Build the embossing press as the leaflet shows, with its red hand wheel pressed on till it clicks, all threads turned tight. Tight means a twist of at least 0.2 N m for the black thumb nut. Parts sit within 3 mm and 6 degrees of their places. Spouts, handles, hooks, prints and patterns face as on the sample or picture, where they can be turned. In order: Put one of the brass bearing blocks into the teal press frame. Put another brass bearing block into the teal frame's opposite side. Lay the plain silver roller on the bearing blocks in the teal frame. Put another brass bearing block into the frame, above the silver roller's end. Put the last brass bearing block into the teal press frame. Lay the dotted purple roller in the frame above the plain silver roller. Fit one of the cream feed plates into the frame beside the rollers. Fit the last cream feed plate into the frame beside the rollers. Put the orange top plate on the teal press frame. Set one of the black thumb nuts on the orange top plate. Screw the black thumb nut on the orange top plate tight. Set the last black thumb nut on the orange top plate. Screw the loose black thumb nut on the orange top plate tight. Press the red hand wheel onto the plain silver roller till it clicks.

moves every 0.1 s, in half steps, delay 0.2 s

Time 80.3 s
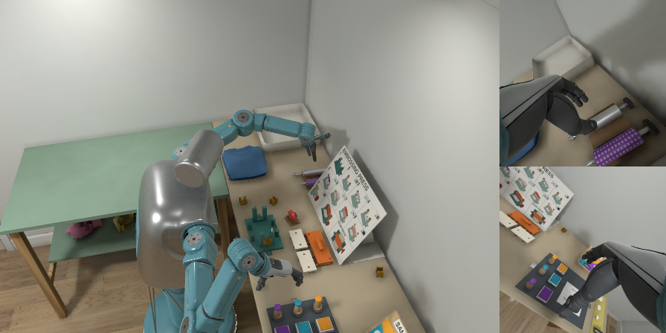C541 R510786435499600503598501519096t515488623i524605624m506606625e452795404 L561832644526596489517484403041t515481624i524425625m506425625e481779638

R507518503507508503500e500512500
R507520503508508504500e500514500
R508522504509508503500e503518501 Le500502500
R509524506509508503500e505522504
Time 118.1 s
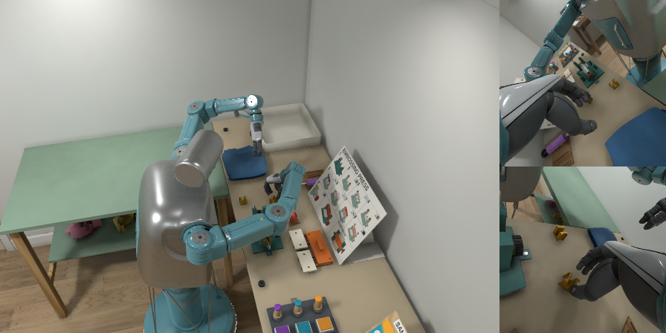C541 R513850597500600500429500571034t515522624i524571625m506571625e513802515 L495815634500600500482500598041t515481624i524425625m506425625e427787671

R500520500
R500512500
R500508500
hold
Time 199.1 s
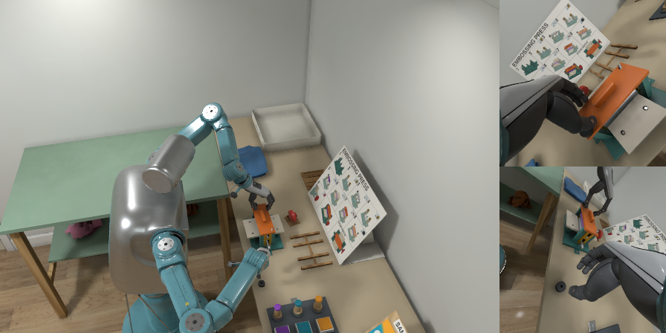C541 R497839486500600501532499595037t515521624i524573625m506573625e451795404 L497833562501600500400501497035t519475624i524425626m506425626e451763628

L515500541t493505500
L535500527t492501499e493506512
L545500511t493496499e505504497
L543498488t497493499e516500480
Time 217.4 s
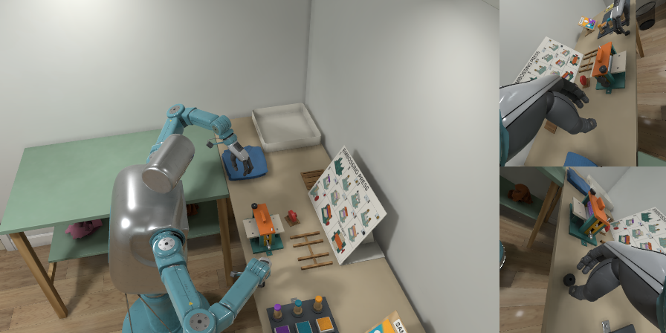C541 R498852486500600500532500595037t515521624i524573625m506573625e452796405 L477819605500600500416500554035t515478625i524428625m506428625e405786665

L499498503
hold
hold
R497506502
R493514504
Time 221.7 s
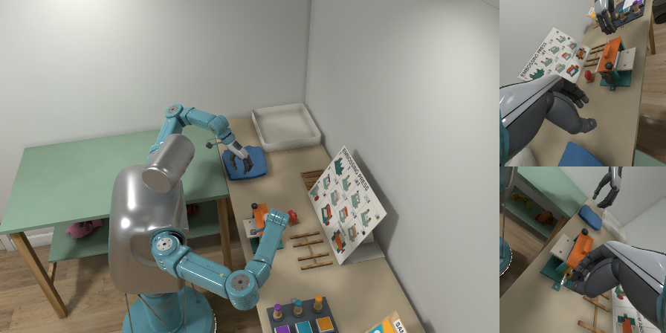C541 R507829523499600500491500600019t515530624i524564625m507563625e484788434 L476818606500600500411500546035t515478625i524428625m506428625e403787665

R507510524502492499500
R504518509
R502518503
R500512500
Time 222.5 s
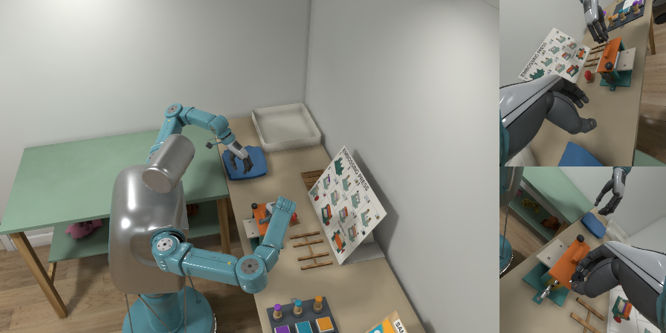C541 R509829534500600500479500598019t515530624i524564625m507563625e490788446 L476818606500600500411500546035t515478625i524428625m506428625e403786665

hold
R500504500
R500508500
R500510500
R500510500
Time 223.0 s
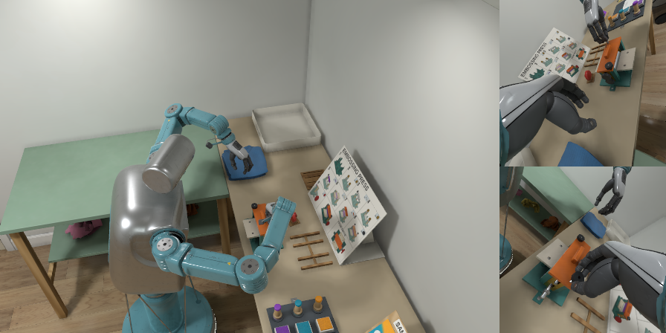C541 R509830534500600500479500598019t515530624i524564625m507563625e490788446 L476818606500600500411500546035t515478625i524428625m506428625e403786665

R500508500
hold
hold
hold
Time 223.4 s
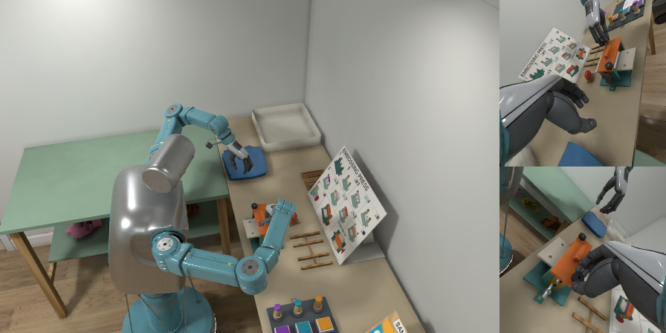C541 R509832534500600500479500598019t515529624i524564625m507563625e490789445 L476818606500600500411500546035t515478625i524428625m506428625e403786665

R500502500
R500506500
R500508500
R500506500500506500500
R501504502499538498500
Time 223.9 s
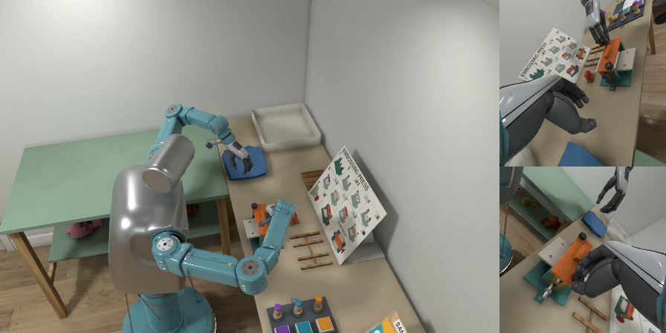C541 R509832534500600500479500598019t515529624i524563625m507563625e490789445 L476818606500600500411500546035t515478625i524428625m506428625e403786665

R501504502499572498500e482456473
R500504500500588500500
R500504500500588500500
R500504500500588500500
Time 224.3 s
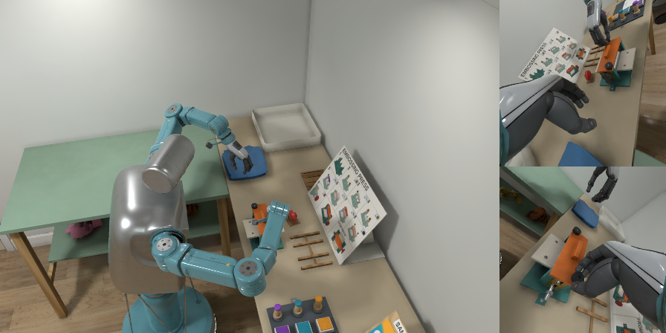C541 R509833534500600499506501600019t515529624i524563625m507562625e488785442 L476818606500600500411500546035t515478625i524428625m506428625e403786665

R498504501500592500500e509494521
R500504500502596499500
R500502500502568499500
R500502500502530499500
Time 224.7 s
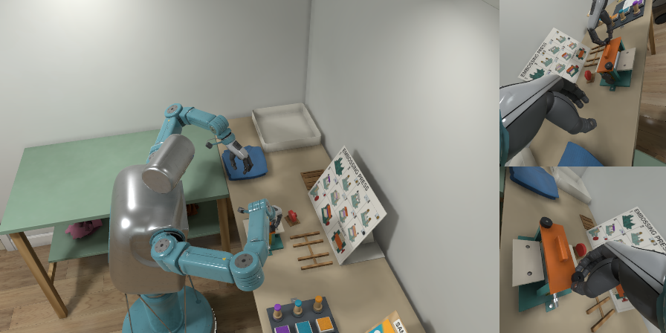C541 R509833534500600499558501581019t515529624i524563625m507563625e487779443 L476818606500600500411500546035t515478625i524428625m506428625e403786665

hold
hold
Rt502512497i500495499m499495498
Rt501505499i500498500m500498499
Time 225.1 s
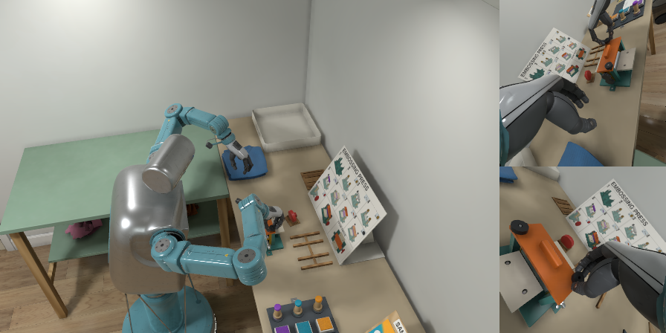C541 R509833534500600501585500553019t514529624i524563625m507563625e489778447 L476818606500600500411500546035t515478625i524428625m506428625e403786665

Rt500499500i500501500m500501500
hold
Rt500498500i499502500m500502500
Rt500498500i500502500m500502500
Rt500496500i500505500m500505500
Rt501491500i500510500m500510500
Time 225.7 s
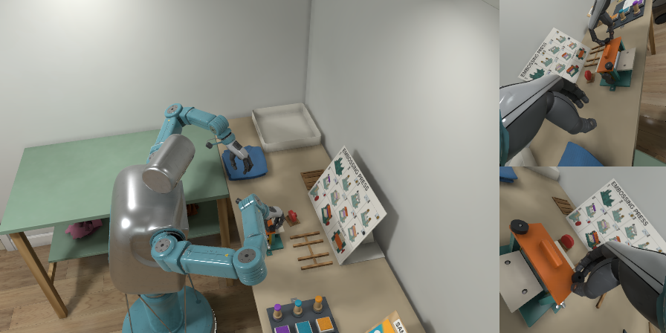C541 R509833534500600500585500553023t514527625i524565625m507565625e489778447 L476818606500600500411500546035t515478625i524428625m506428625e403786665

hold
Rt501495500
hold
hold
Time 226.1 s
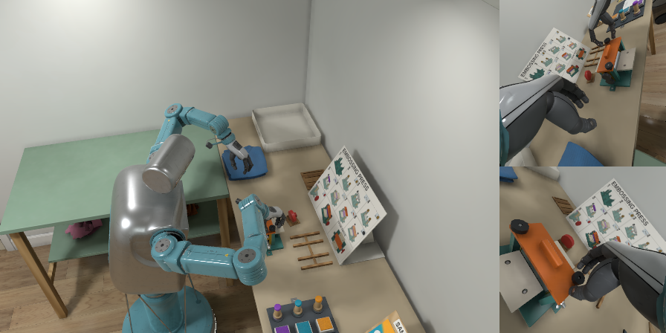C541 R509833534500600500585500553041t515519625i524574625m507574625e489778447 L476818606500600500411500546035t515478625i524428625m506428625e403786665

hold
R506502506
R515504512
R513504523498500501500
R508502533
R515500538
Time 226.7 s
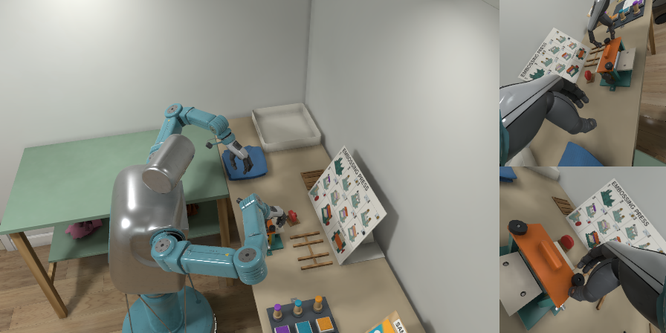C541 R510834535500600500585500553042t515518625i524575625m507575625e489779448 L476818606500600500411500546035t515478625i524428625m506428625e403786665

R530502531t500503499
R541500511t500505499
R542500491t498506499
R529500471
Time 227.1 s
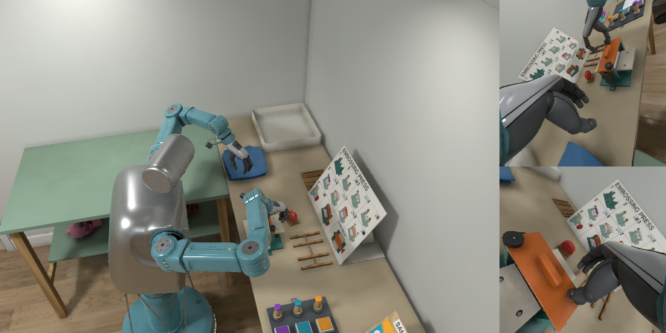C541 R514834542499600499585501553046t517514625i524575625m507575625e492779455 L476818606500600500411500546035t515478625i524428625m506428625e403786665

R511502459t495502500
R490502459t494499500
R471502467t495495501e487492466
R458502484t498492501
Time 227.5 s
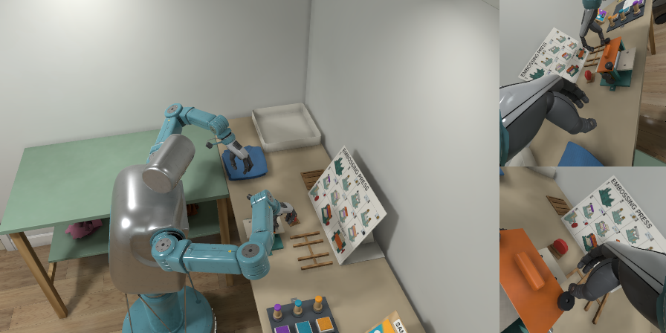C541 R520834538500600500585500553036t517525623i524575625m507575625e491780452 L477818606500600500411500546035t515478625i524428625m506428625e403786665

R456502505t501490502
R469500525t503491501
R488500539t506495501
R509500539t507500500
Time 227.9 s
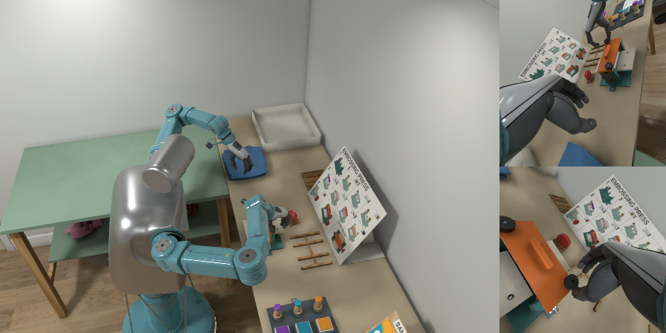C541 R513834534500600500585500553041t509520624i524575625m507575625e489779448 L477818606500600500411500546035t515478625i524428625m506428625e403786665

R530500531t505503500
R538500511t503505500
R541500490t500506500
R529500471t497505500
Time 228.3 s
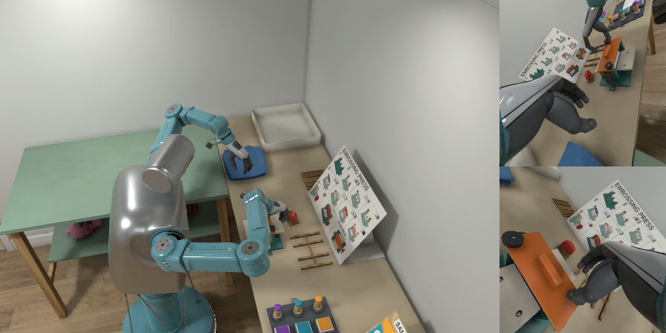C541 R514834542499600499585501553049t517512625i524575625m507575625e492779455 L476818606500600500411500546035t515478625i524428625m506428625e403786665

R513502458t494503499
R488502457t492500500e487498463
R468504466t493495500e487492466
R457504485t496491501
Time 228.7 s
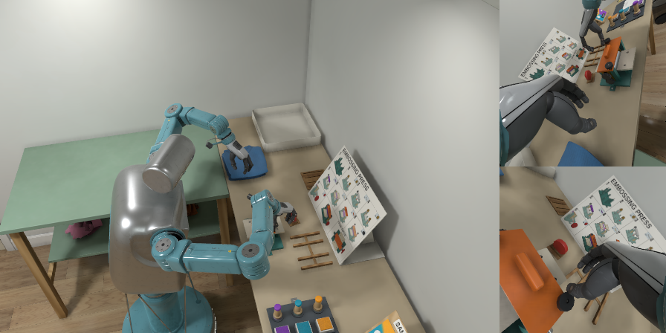C541 R520834538500600500585500552037t520524624i524575625m507575625e491780452 L477818606500600500411500546035t515478625i524428625m506428625e403786665

R456502505t499490501
R469500525t503491501
R485500539t505495501
R509500539t507499500
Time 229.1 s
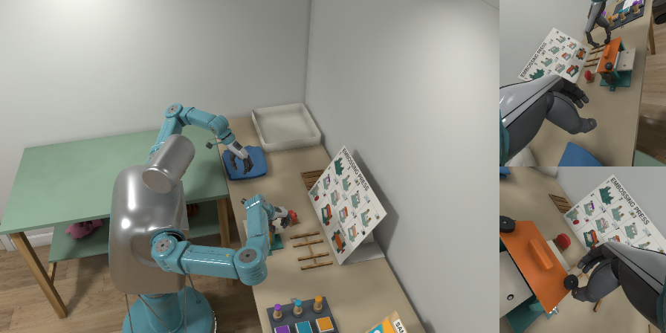C541 R513834534500600500585500553042t509519624i524575625m507575625e489779448 L477818606500600500411500546035t515478625i524428625m506428625e403786665

R530500531t505503500
R538500511t503505500
R541500490t500507500
R529500471t498508500
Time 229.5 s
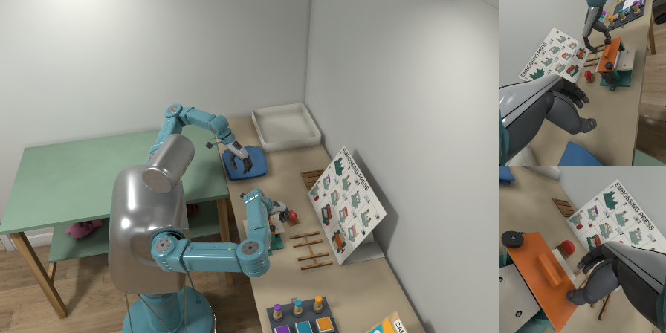C541 R514834542499600499585501553050t517511625i524575625m507575625e492779456 L476818606500600500411500546035t515478625i524428625m506428625e403786665

R513502458t494506499
R488502457t492501500
R470502465t492496500e487494466
R457502485t495492501e492490484
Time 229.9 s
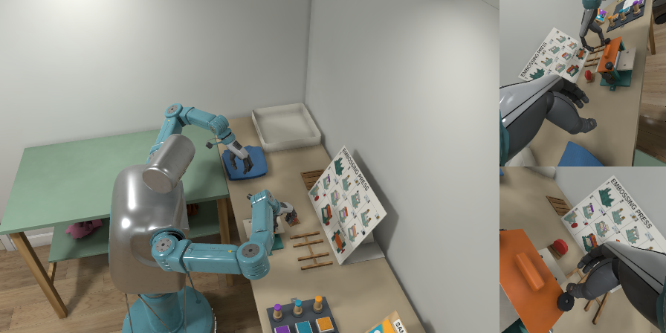C541 R520834539500600500585500552039t521522624i524575625m507575625e491780452 L476818607500600500411500546035t515478625i524428625m506428625e403786665

R456502505t499489501
R469502525t503490501
R485500539t506494501
R508500541t508498501
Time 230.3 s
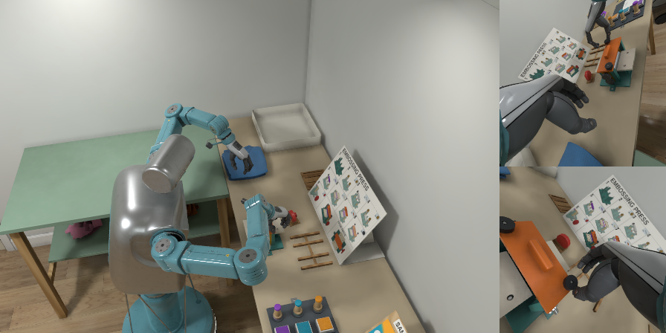C541 R513834534500600500585500553040t508520624i524575625m507575625e489779448 L477818606500600500411500546035t515478625i524428625m506428625e403786665

R528500532t507503501
R539500512t505507500
R542500491t501509500
R529500471t498509499
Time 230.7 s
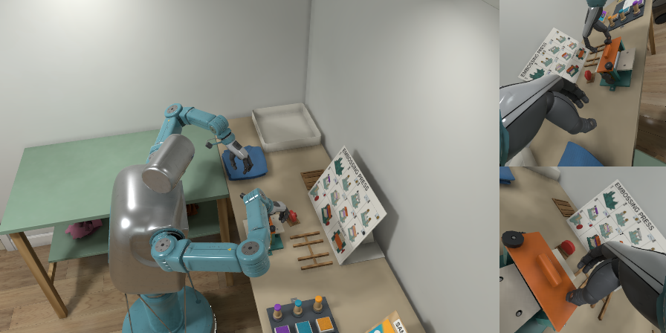C541 R514834542499600499585501553051t516509625i524575625m507575625e492779455 L476818606500600500411500546035t515478625i524428625m506428625e403786665

R513502458t495506499e488496460
R488502457t493502499e487498458
R468502466t493497500e488500464
R457502485t495493501e493498483
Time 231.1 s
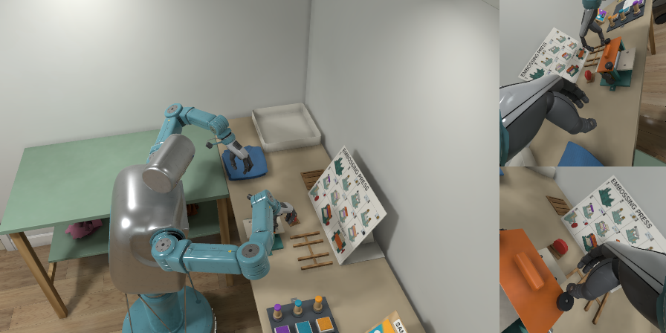C541 R520834538500600500585500552037t520524624i524575625m507575625e491780452 L477818606500600500411500546035t515478625i524428625m506428625e403786665

R456502505t499489502e499494503
R467502527t503489502e507492524
R483502540t507493501
R509502539t508498501
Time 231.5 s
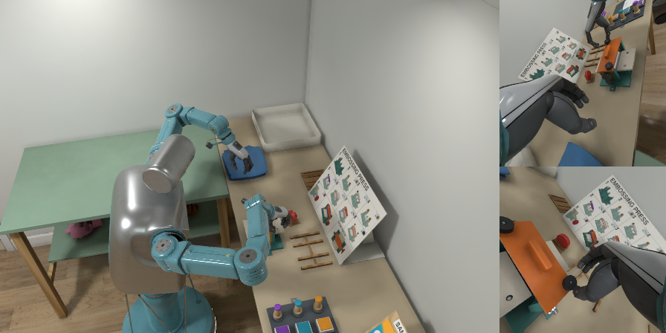C541 R513834534500600500585500553039t508522623i524575625m507575625e489779448 L477818606500600500411500546035t515478625i524428625m506428625e403786665

R530500531t507503500
R538500511t504505500
R539500491t501508500
R527500472t498506500
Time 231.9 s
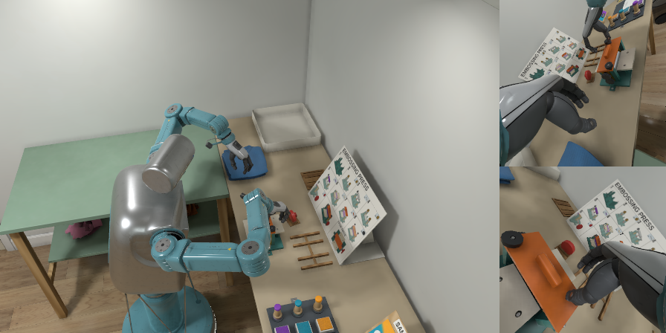C541 R514834542499600499585501553050t517511625i524575625m507575625e492779455 L476818606500600500411500546035t515478625i524428625m506428625e403786665

R511500459t495504500
R488502457t493501500
R470502465t492496500
R457504485t494492501
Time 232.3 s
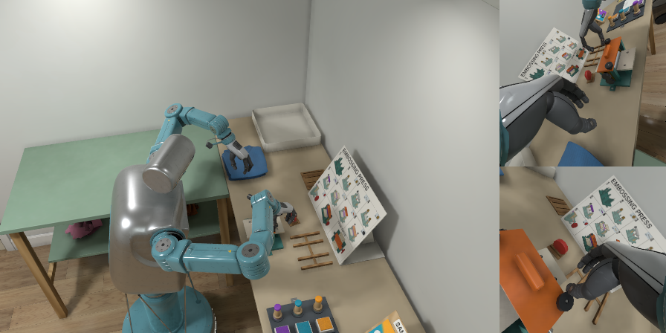C541 R520834538500600500585500552037t521523624i524575625m507575625e491780452 L477818606500600500411500546035t515478625i524428625m506428625e403786665

R453502505t499489501e498490501
R461502507t503490501e499488506
R471500500t506493501
R484502494500500500500t504499500
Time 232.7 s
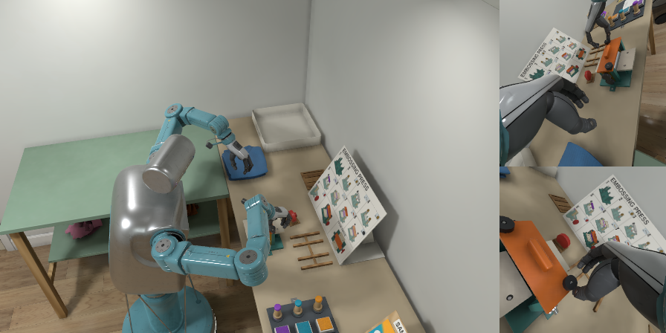C541 R513834534500600500585500553040t508521624i524575625m507575625e489780448 L477818606500600500411500546035t515478625i524428625m506428625e403786665

Rt502502500
hold
R497500499t501502500
hold
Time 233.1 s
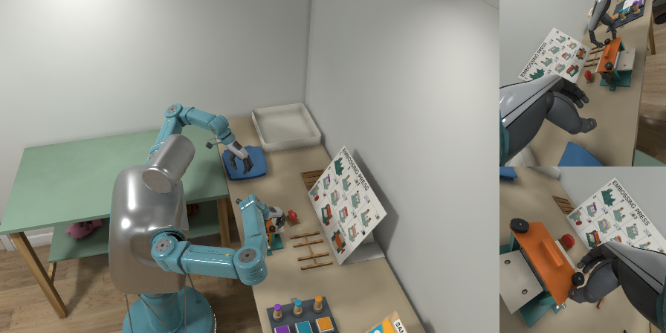C541 R509834534500600500585500553045t514516624i524575625m507575625e489779448 L476818606500600500411500546035t515478625i524428625m506428625e403786665

hold
R500500500500480500500t500502500i500498500m500498500
R501500502500464500500t500505500i500495500m500495500
R498500501500474500500t500505500
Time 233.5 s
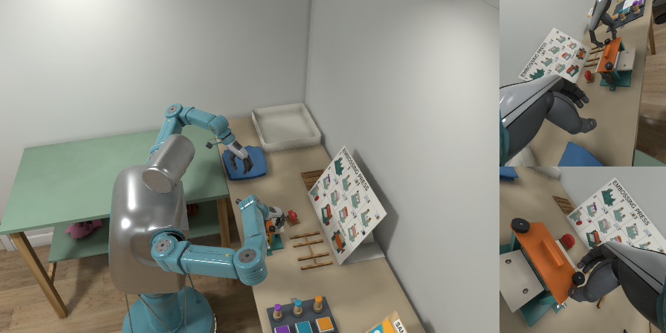C541 R509834534500600500585500553043t515518625i524575625m507575625e489779447 L476818606500600500411500546035t515478625i524428625m506428625e403786665

R498500501500490500500t500504500i500498500m500498500
Ri500499500m500499500
Rt500503499i500498499m500498499
Rt500501500i500499500m500499500
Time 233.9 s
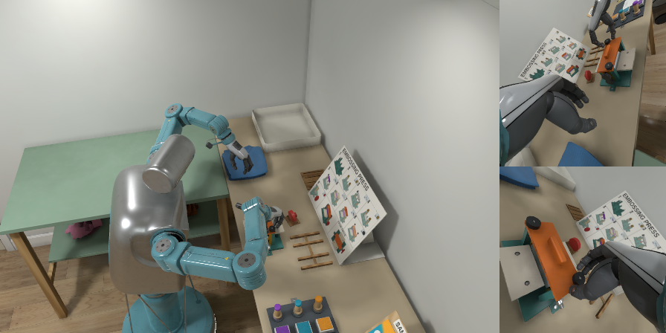C541 R509834534500600500574500567034t515522625i524571625m507571625e488780445 L476818606500600500411500546035t515478625i524428625m506428625e403786665

hold
Rt500501500i500499500m500498500
Rt500505500i500496500m500495500
Ri500496500
Rt500504500i500496500m500495500
Rt500499500i500496500m499500500
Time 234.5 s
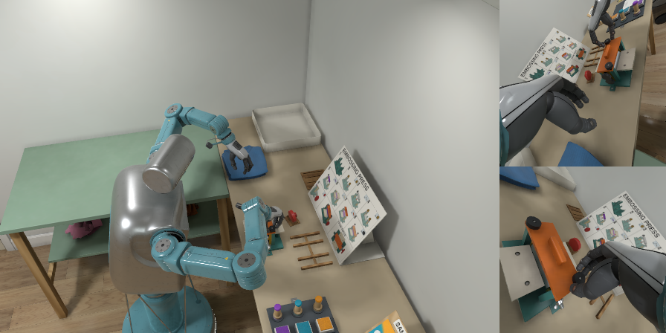C541 R509834534500600500574500567026t515526624i524568625m507567625e488780445 L476818606500600500411500546035t515478625i524428625m506428625e403786665

Rt500499500i500496500
Ri500496500
Ri500495500m501500500
Rt500504499i500499499m501498499
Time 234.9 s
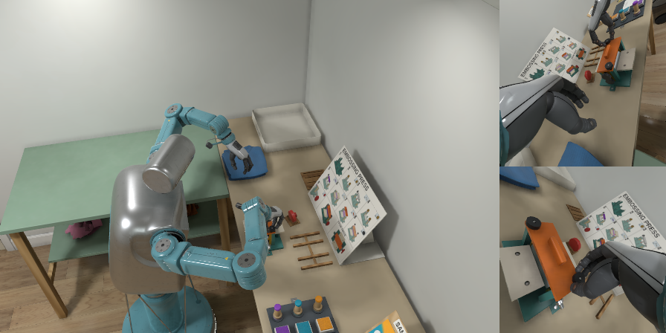C541 R509834534500600500574500567023t515527624i524563625m506566625e488780445 L476818606500600500411500546035t515478625i524428625m506428625e403786665

Rt501509498i499497499m500496499
Rt501511497i499497498m500495498
Ri499495499
Rt501512497i499494498m500494498
Rt501514496i499493498m499493498
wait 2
Rt501514496
R502500499500508500500
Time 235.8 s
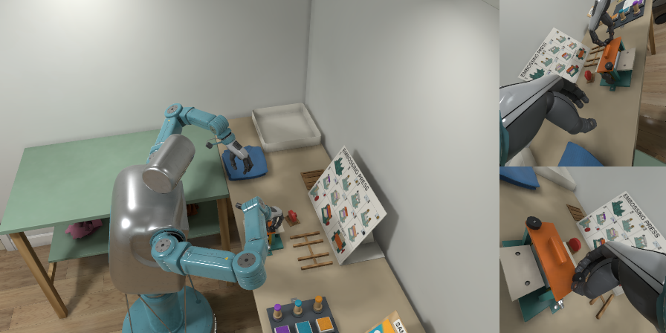C541 R509834534500600500574500567019t515529624i524561625m506564625e488780445 L476818606500600500411500546035t515478625i524428625m506428625e403786665

R502500499500544500500
R503500501500584500500e517478566
R503500501500606500500
R504500499500610500500e517478602
